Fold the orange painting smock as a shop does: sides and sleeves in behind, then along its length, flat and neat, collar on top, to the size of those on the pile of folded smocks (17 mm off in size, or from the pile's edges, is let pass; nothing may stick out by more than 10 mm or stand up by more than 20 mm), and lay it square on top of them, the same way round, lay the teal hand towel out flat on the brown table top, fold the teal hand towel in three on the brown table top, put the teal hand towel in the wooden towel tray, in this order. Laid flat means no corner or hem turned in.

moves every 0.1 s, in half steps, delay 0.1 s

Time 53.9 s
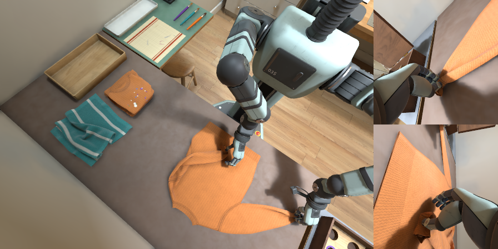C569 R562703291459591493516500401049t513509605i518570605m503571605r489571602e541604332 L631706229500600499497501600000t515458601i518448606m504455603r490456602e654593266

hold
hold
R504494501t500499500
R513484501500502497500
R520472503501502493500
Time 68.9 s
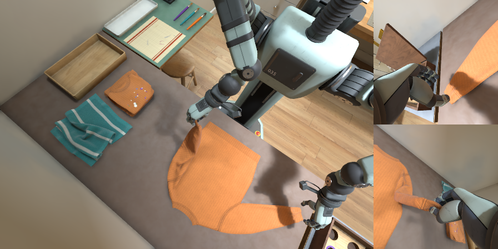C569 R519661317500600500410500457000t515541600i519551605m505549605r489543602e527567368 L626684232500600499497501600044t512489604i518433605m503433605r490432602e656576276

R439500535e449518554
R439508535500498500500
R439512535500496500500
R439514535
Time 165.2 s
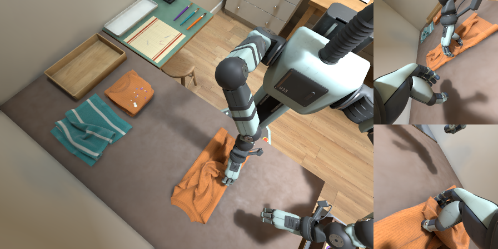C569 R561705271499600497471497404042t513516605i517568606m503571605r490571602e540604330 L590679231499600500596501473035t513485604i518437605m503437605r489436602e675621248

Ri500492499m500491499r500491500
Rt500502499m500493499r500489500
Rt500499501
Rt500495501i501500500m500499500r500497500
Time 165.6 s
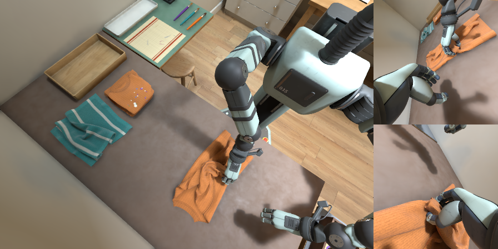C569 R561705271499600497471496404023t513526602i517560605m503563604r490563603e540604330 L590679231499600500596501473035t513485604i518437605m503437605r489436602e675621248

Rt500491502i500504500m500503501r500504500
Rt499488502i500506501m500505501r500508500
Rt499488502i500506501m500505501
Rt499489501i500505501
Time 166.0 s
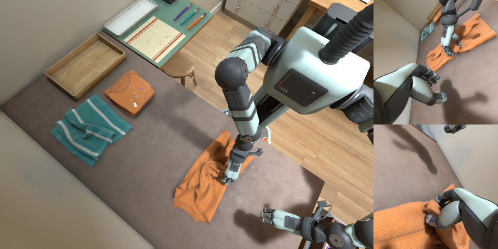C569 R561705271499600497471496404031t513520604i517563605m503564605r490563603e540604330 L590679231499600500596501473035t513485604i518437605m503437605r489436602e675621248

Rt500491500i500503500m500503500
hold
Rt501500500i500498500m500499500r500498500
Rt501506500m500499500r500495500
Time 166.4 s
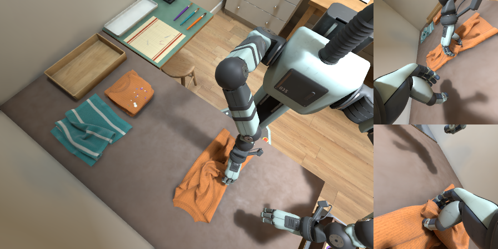C569 R561705271499600497471497404044t512511604i517567606m503568605r490567603e540604330 L590679231499600500596501473035t513485604i518437605m503437605r489436602e675621248

Rt501513498i500494499m500497499
Rt501520496i500490498m500495499
Rt501521495i500489498m500494499r500497500
Rt501515496i500490498m500494499r500496500
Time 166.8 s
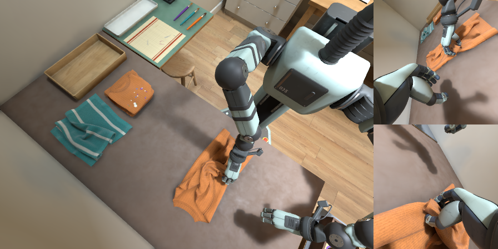C569 R561705271499600497471497404025t513525602i517560605m503563604r490562603e540604330 L590679231499600500596501473035t513485604i518437605m503437605r489436602e675621248

Rt501509498i500493499m500495500r500495500
Rt501506499i500493499m500495500r500495500
Rm500496500r500496500
Rt501507498i500493498m500496499r500496500
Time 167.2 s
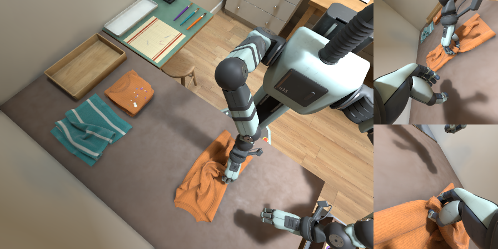C569 R561705271499600497471496404009t514534601i517554604m503557604r490556603e540604330 L590679231499600500596501473035t513485604i518437605m503437605r489436602e675621248

Rm500496500r500496500
Rt501508497i500492498
Rt501509497m500496499r500497499
Ri500492498
Rt501510497i499491498m500496499r500497499
hold
Rt501510496m500496499
Rt501511496i500490497m501495499r500497500
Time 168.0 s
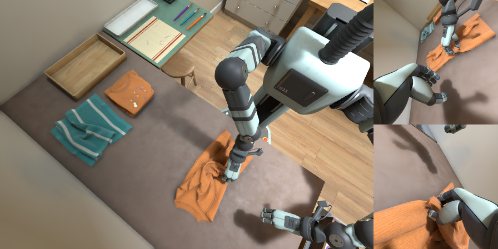C569 R561705271499600497471496404007t514534602i517553605m503553604r490551602e539604330 L590679231499600500596501473035t513485604i518437605m503437605r489436602e675621248

hold
hold
Rt501512496i500490497
Rt501512495m500495498
Rr500498500
Rt501513495i499489497r500497499
hold
hold
Rm500494498
Ri500488496r500497500
hold
Rt501514494
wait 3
Rt500508497i499492497m500497499r500500499
Rt499498500i500498499m500501500r500503499
Rt499491502i500502500m500502501r500506499
Rt499491502m500502501
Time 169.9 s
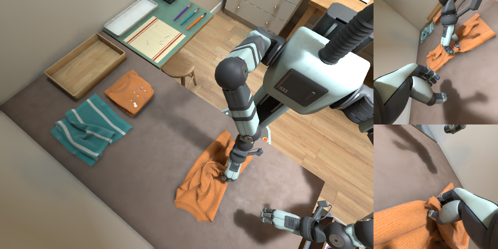C569 R561705271499600497471496404007t514533603i517552605m503552605r489550603e539604330 L590679231499600500596501473035t513485604i518437605m503437605r489436602e675621248

Rt499491501i500502500m500502500
Rt499493501i500502500m500502500
Rt499491500i500505500m500505500r500503500
hold
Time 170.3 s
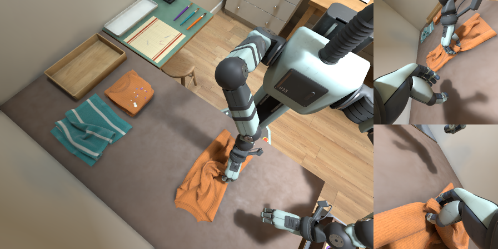C569 R561705271499600497471496404018t513524604i518555605m503555605r489555602e539604330 L590679231499600500596501473035t513485604i518437605m503437605r489436602e675621248

Rt500493500i500504500m500504500
Rt500494500i500504500m500504500r500502500
Rt500494500i500505500m500505500r500503500
Rt500493500i500506500m500506500r500504500
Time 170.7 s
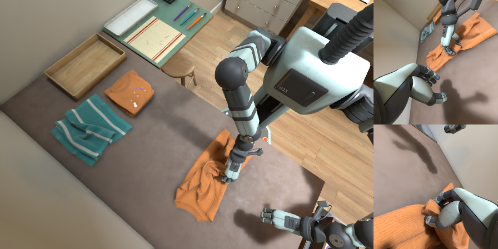C569 R561705271499600497471497404028t512518604i518559605m503559605r489558602e539604330 L590679231499600500596501473035t513485604i518437605m503437605r489436602e675621248

Rt500493500i500506500m500506500r500504500
Rt500493501i500506500m500506501r500504500
Rt500494501i500505500m500506501r500504500
Rt501493500i500506500m500506500r500505500
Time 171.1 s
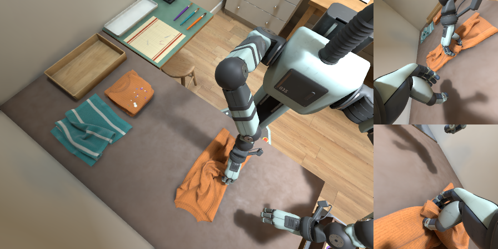C569 R561705271499600497471497404041t512512604i518565605m503565605r489562602e539604330 L590679231499600500596501473035t513485604i518437605m503437605r489436602e675621248

Rt501494500i500505500m500505500
Rt501494500i500505500m500505500r500504500
Rt501495500i500504500m500505500r500504500
Rt500494500i500505500m501506500r500505500
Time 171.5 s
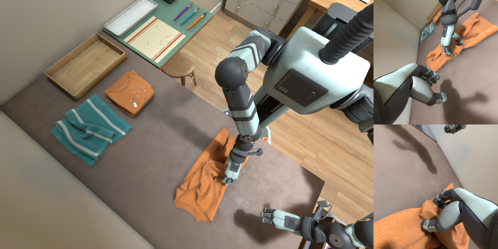C569 R561705271499600497471497404053t513507604i518572605m503572605r489568602e539604330 L590679231499600500596501473035t513485604i518437605m503437605r489436602e675621248

Rt500494500
Rt500493500m500505500r500504500
Rt500493499i500500501m500505499r500504500
Rt500492499i500501500m500506499r500505500
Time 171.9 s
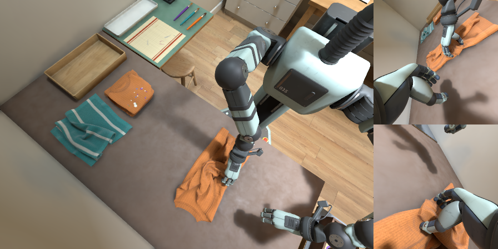C569 R561705271499600497471497404062t513502605i518576605m504577605r489573602e539604330 L590679231499600500596501473035t513485604i518437605m503437605r489436602e675621248

Rm500504500
hold
Rt500505501i500499500m500498501r501498500
Rt501513501i500495500m500495500r501496500
Rt501521500i500491500m500493500
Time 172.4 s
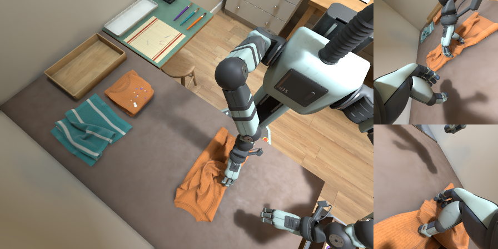C569 R561705271499600497471497404066t512499604i518576605m504580605r489576602e540604330 L590679231499600500596501473035t513485604i518437605m503437605r489436602e675621248

Rt501521499i500490500m500493500r500497500
Rt501514499m500494500r500495500
Rt500507499i500494500m500493500r500492500
Ri500495500m499493500r500490500
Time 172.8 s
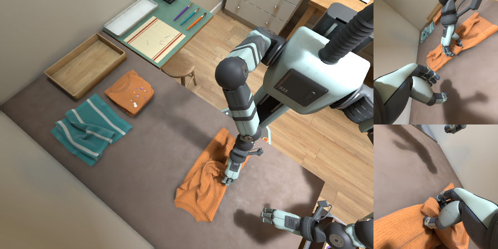C569 R562705271499600497471497404040t513518604i518567605m504573605r490572602e539604330 L590679231499600500596501473035t513485604i518437605m503437605r489436602e675621248

Rt500501500m499494500r500492500
Rm500495500r500494500
Ri500498500r500495500
Rm500497500
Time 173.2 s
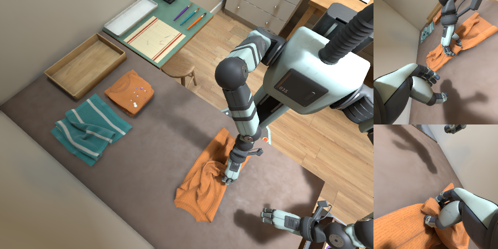C569 R561705271499600497471497404032t513519604i518562605m503566605r490561602e539604330 L590679231499600500596501473035t513485604i518437605m503437605r489436602e675621248

Rr500497500
Rm500498500
Rt500499500r500498500
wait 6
R500500503
R500498503t500499501r500501500
Rt499495501i500504500m500502500r500506500
R500496503t500496500i500503500m500501500r500507500
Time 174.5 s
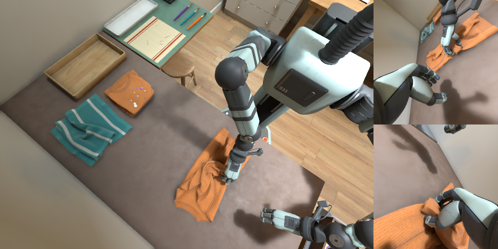C569 R561705271499600497471497404031t513518604i518561605m503563605r490557602e540604330 L590679231499600500596501473035t513485604i518437605m503437605r489436602e675621248

Rt500493500i500506500m500504500r500510500
R500496503t500490500i500507500m500506500r500510500
R499496501t500488500i500510500m500509500r500511500
R499496501t500489500i500511500m500511500r500511500
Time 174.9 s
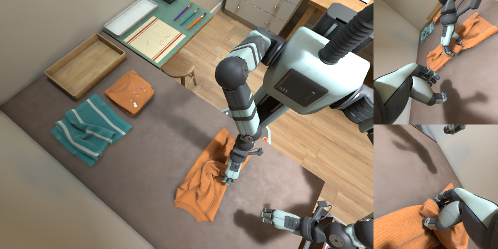C569 R561705271499600497471497404042t513512604i518567605m503567605r490567602e540604330 L590679231499600500596501473035t513485604i518437605m503437605r489436602e675621248

Rt500492500i500509500m500509500r500509500
hold
hold
hold
